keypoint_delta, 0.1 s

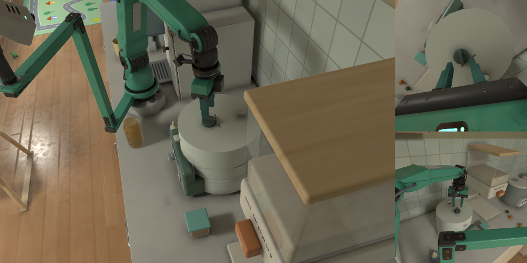R -12 633 703, 0 100 0, 34 0 94, 36. Camera 909, -5 72 69, 100 6 0

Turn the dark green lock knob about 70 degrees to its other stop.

R500514500500499500500499500
